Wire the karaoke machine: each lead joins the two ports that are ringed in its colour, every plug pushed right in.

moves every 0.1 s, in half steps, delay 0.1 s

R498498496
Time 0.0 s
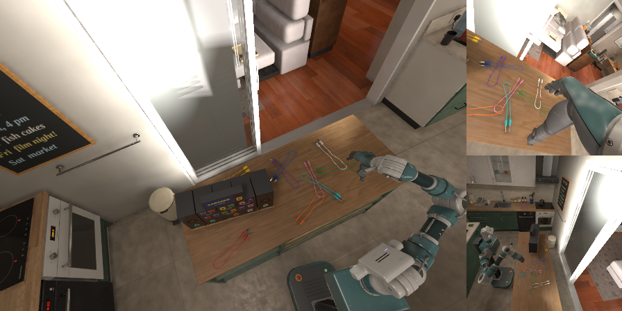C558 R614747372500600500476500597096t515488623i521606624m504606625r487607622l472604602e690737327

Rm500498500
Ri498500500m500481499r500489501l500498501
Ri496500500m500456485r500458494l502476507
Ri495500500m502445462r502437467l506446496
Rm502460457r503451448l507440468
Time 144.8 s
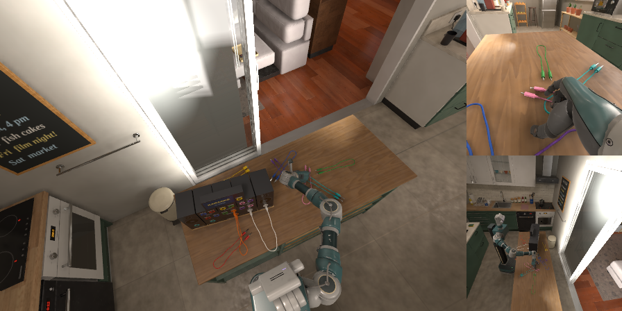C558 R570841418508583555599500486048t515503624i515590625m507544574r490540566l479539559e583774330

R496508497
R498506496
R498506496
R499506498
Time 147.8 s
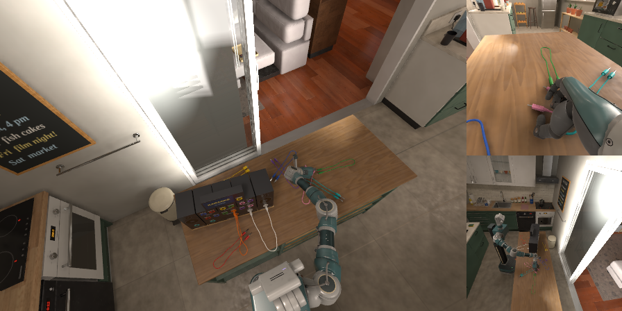C558 R578843426509583555599500485019t517522607i517570607m507544574r490540566l479539559e579776331

R498502505
R498504505t500499500
R499504503t500503500
Rt500500499
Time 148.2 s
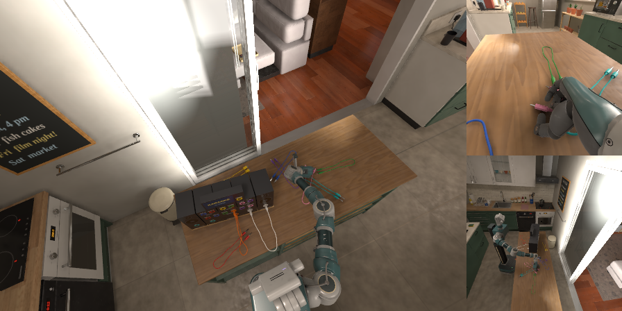C558 R578845428508583555599500485016t517524607i517567608m507544574r490540566l479539559e576777331

R501500497t500504498i501495498m500500499r500500499
R498502496t500502500i500500501m500500501r500500501
R498504496t500503499i500497499m499500500r500501500
R498502496t500500501i499502501m500500501r500500501
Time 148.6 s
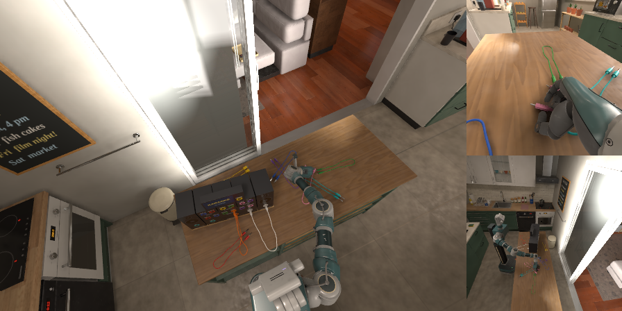C558 R578845428509583555599500485012t517527606i518565607m507543574r490540566l479539559e575778331

Ri500502500
R498498496
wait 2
R498500496
R498502496
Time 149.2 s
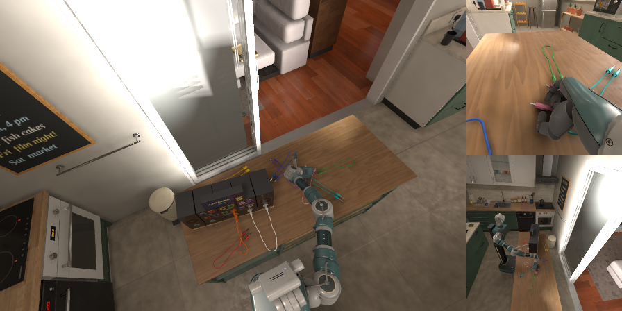C558 R578846428509583555599500485013t517527606i518567607m507543574r490540566l479539559e574778331

R498504496
R498506496
R498508496
R498508496
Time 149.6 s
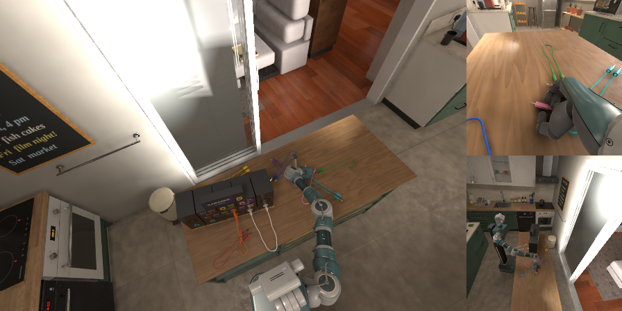C558 R578847428509583555599500485013t517527606i518567607m507543574r490540566l479539559e574779331

R498496496l500500501
Rr500501500
hold
hold
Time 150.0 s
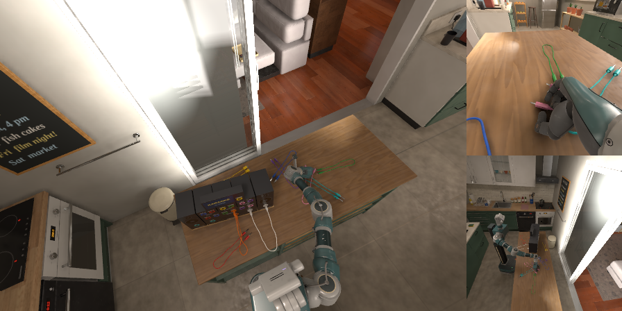C558 R578847428509583555599500485013t517527606i518567607m507543574r490540566l479539560e574779331

hold
Rr499500501l501500500
Rt500503500i500498500
Rt500505500i500495500
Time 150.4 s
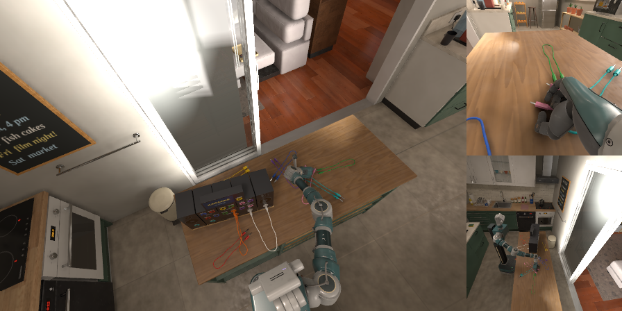C558 R578847428509583555599500485013t517527606i518567607m507543574r490541566l479539560e574779331

hold
Ri500495500r501500500
Ri500495500
Rt500501500i500495500
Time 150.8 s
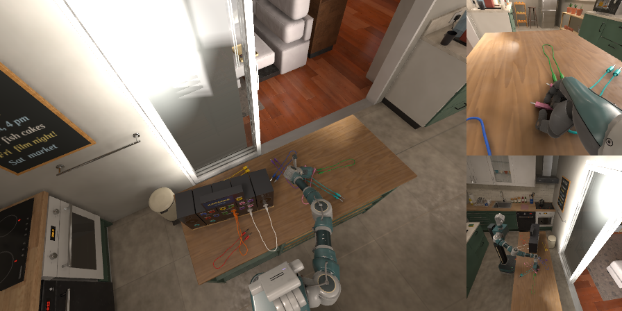C558 R578847428509583555599500485006t517532606i518562608m507543574r490540566l479539560e574779331

Rt500502500i500495500
Rt500503500i500495500
Rt500504500i500501500
R498500496t501503498i501497498m500500499l500500499
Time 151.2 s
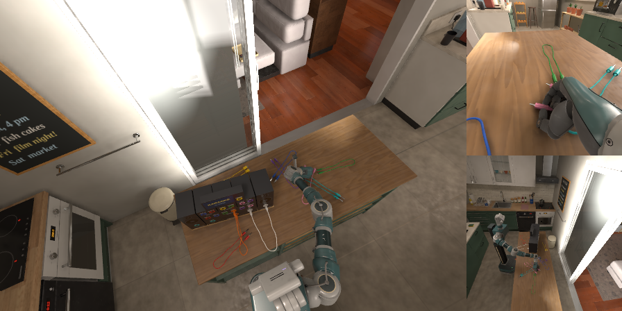C558 R578847428509583555599500485001t517534607i518557608m507543574r491540566l479539560e574779331

R499502498t501506496i501493496m500500497r499500497l500500497
Rt501508495i502489495
R498502496m500500497r500500497l501500497
Rt501509496m500500497r500500497
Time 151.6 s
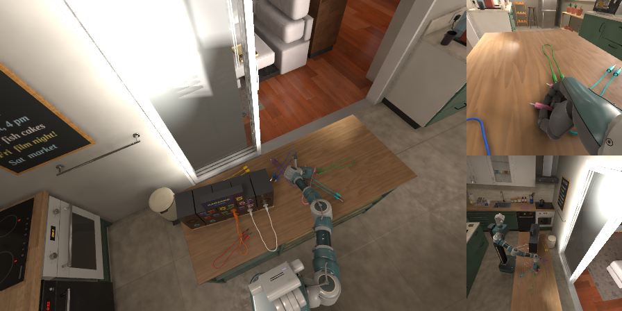C558 R579847428509583555599500485000t518535606i519556608m507544572r490540564l479539557e573779331

R498502496m500500497l501500498
R498504496t501510495m500500497r500500497l500500498
hold
Rm500500497r500501497l500500498
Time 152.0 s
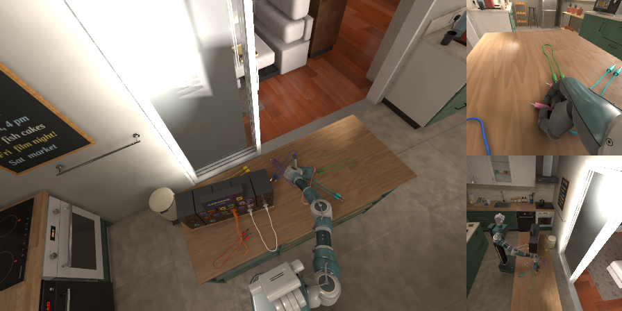C558 R579847428509583555599500485000t518535606i519556608m507544568r490540560l479539554e573779331

hold
Rm500500497r500501498l500501498
hold
hold
Rm500501499r499501499l500501499
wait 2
R498498496t501514493i502486492r500501499
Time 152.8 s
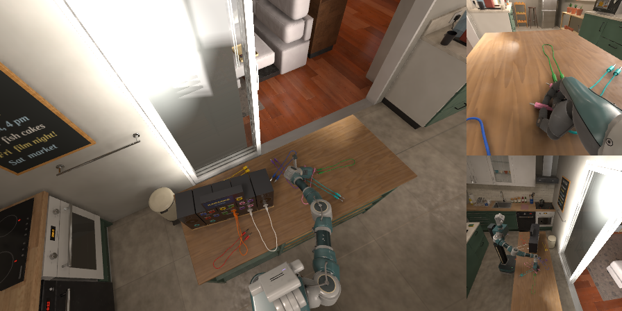C558 R578847428509583555599500485001t518535606i519556608m507544563r490542557l478541551e573779331

R498496496t501515492i502486491
R498488496i502485491
R498476496502498499500t501514493i502486492l500501500
R499458498504498500500t501509496i501490495m500501499
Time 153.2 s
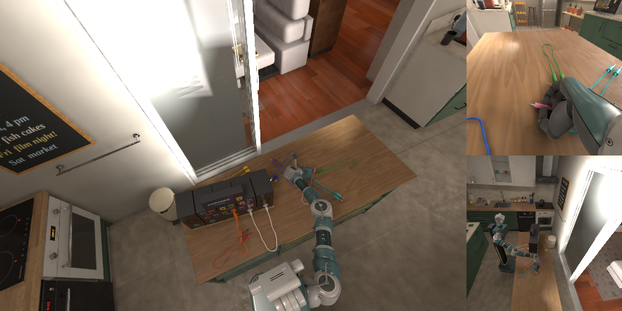C558 R578847428508583555599500485000t518535606i520556609m507545563r490543556l478541551e574779331

R499444498505498502500t500507496i501492495
R499426498508496503500
R499410498512494501500
R499396498516492501500
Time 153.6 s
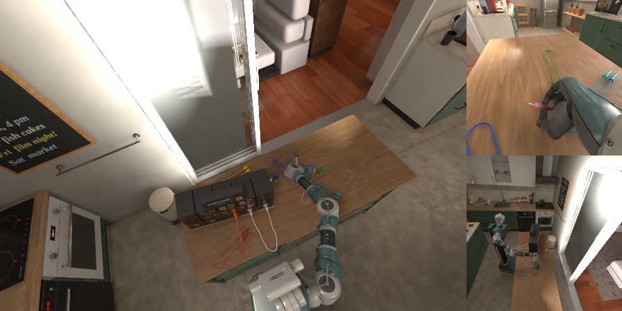C558 R578836429507581558599501487001t517534606i519555609m507546562r490543556l478542551e581773331

R497388499517490503500
R497386499517490503500
R496386500517490503500
R496386500520490504500
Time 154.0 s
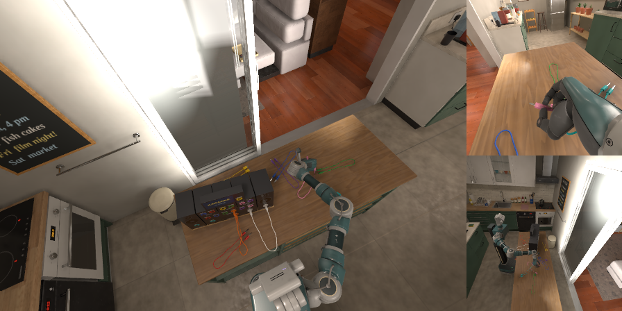C558 R578814429502574567600503494001t517534606i519555609m507546562r490543556l478542551e592762328

R497386499520490504500
R497386499517490503500
R498386501517490503500
R498388501517490503500
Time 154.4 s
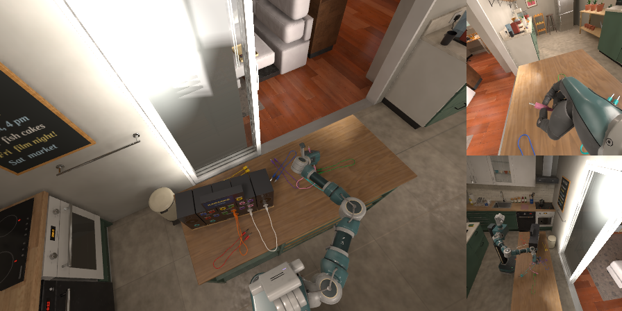C558 R578791430495565576600506501001t517534606i519555609m507546562r490543556l478542551e600754324

R497388499520490504500
R497386499519490502500
R497386499519490502500
R498386501517490503500
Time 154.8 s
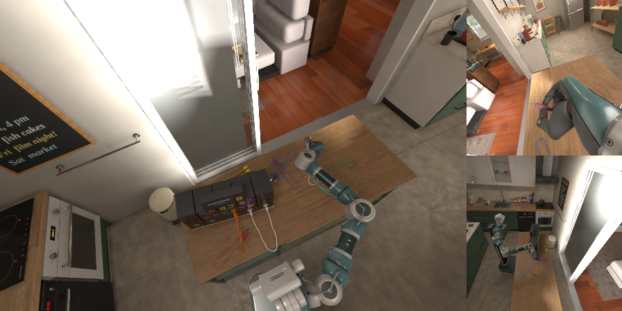C558 R577767431488554583599507509001t517534606i519555609m507546562r490543556l478542551e604747321

R498388501518490504500
R496386500518490504500
R496388500519490502500
R497386499519490502500
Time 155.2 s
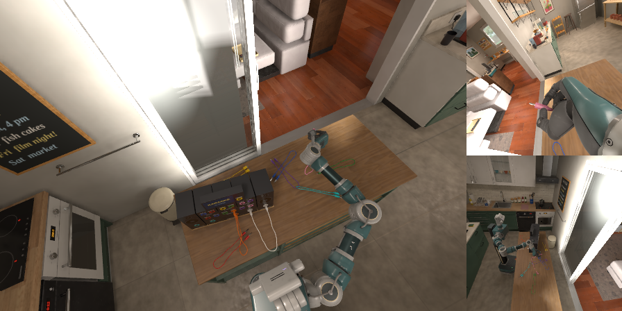C558 R577744432481544588598508517001t517534606i519555609m507546562r490543556l478542551e606741318

R497388499519490502500
R497386499518492504500e494466492
R496388500518490504500
R496386500519490502500
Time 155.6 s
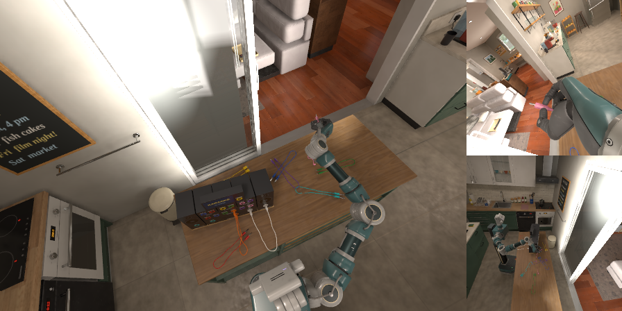C558 R576721432474532591597507525001t517534606i519555609m507546562r490543556l478542551e605735317

R498388501519490502500
R498386501520492504500
R497388499520492504500t500508496i502492495
R496388500519490502500t500510495i502490494
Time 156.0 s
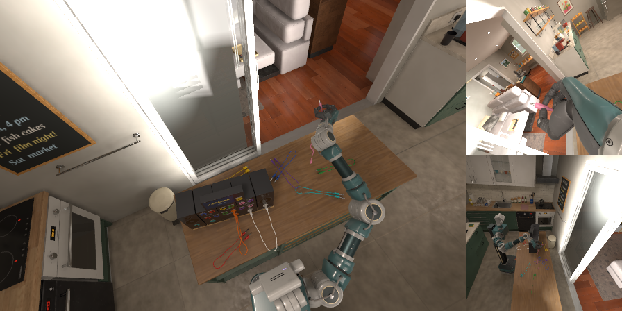C558 R576697433467519593594506532001t517534606i519555609m507546562r490543556l478542551e602728317

R497386499519490502500t500511494i502489493
R496388500518490504500t501513494i503488492
R497390499518490504500t501514493i502486491
R496400500517492503500t502516492i502485490
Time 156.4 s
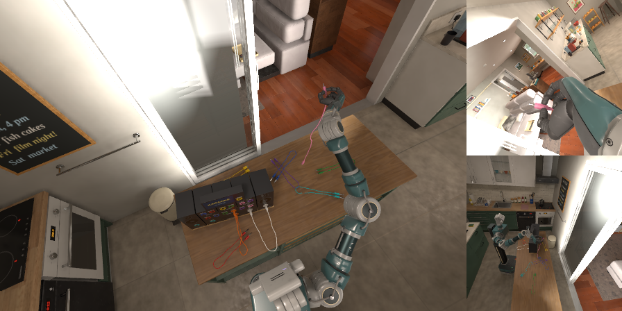C558 R576674434460507592592503539001t517535606i520555609m507546562r490543556l478542551e594720318

R497412499514494502500t502515491
R496436497512496501500
R498458496507498501500
R498482496504498500500t501513493i503486491
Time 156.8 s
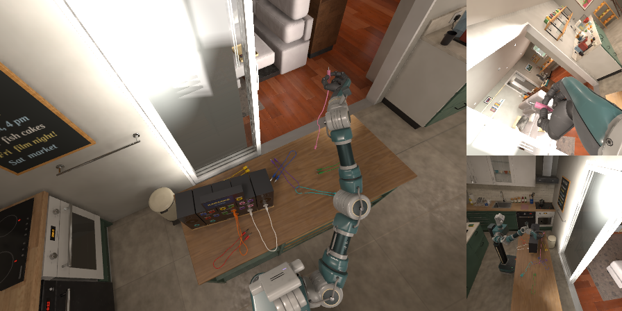C558 R575655435456497590590500544000t517535606i519555609m507546562r490543556l478542551e583712318

Rt501509496i502490494
Rt501507497i502492495
Rt500507496
R496498496
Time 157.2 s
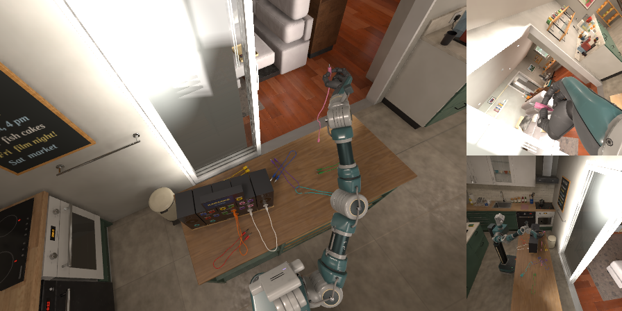C558 R575653435455496589589499545001t517535607i520555609m507546562r490543556l478542551e581711318

hold
hold
hold
hold
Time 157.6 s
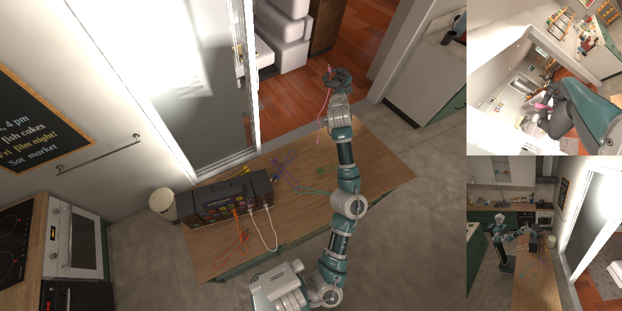C558 R575653435455496589589499545001t516534607i520555609m507546562r490543556l478542551e581711319

hold
hold
hold
hold
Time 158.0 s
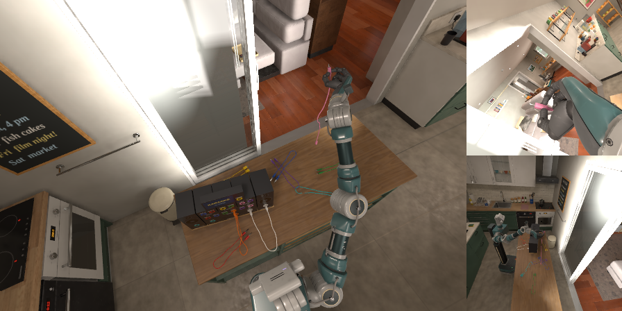C558 R575653435455495589589499545001t516534606i520555609m507546562r490543556l478542551e581711319

hold
hold
hold
hold
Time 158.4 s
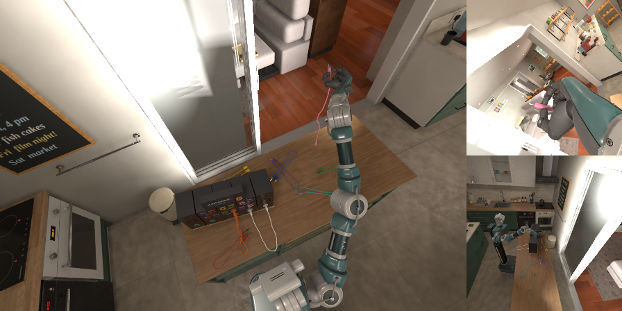C558 R575653435455495589589499545001t516534606i520555609m507546562r490543556l478542551e581711319

hold
hold
hold
hold
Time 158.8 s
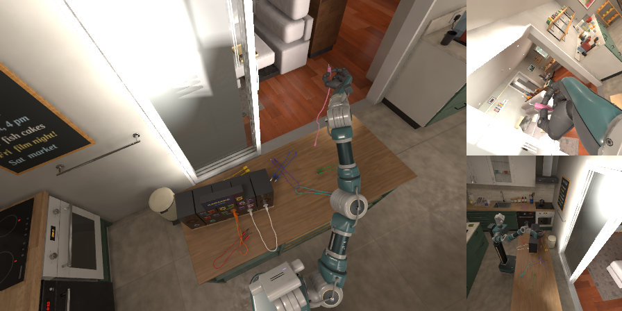C558 R575653435455495589589499545001t516534606i520555609m507546562r490543556l478542551e581711319

hold
hold
Rt502508496
hold
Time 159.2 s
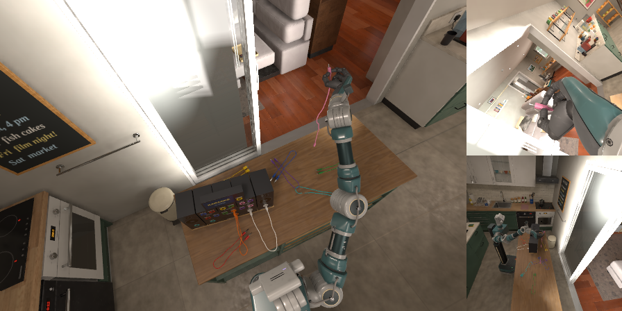C558 R575653435455495589589499545001t516534606i520555609m507546562r490543556l478542551e581711319

hold
hold
hold
hold
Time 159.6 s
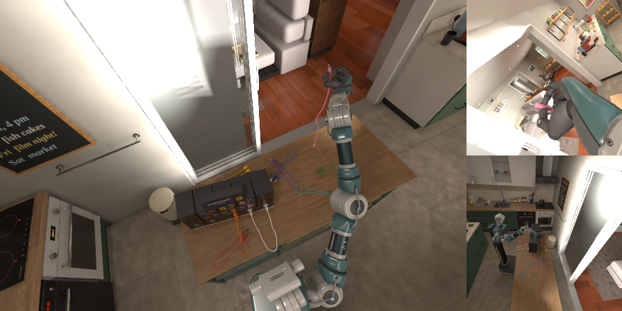C558 R575653435455495589589499545001t517534607i520555609m507546562r490543556l478542551e581711319

hold
hold
hold
hold
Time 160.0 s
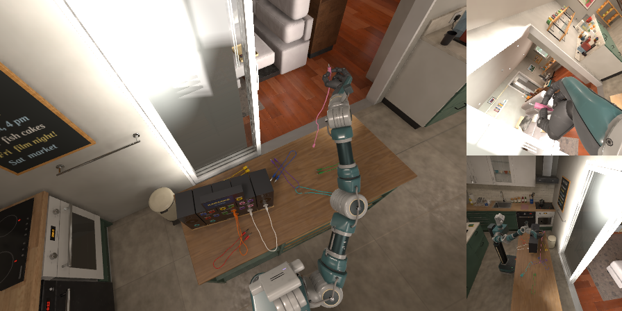C558 R575653435455495589589499545001t517534607i520555609m507546562r490543556l478542551e581711319

hold
hold
hold
R496498491
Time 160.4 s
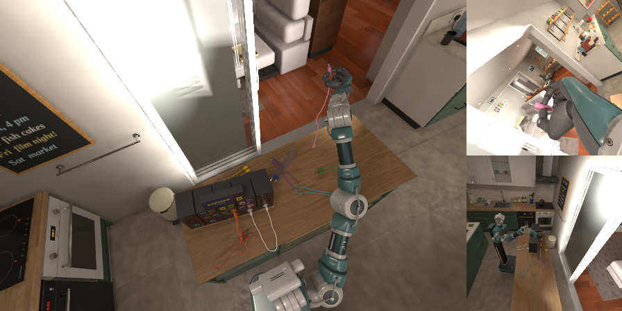C558 R575653435455495589589499545001t517534607i520555609m507546562r490543556l478542551e581711319

R495498487500498500500
R497498481500496500500
R497498477500492500500
R495498469500490500500
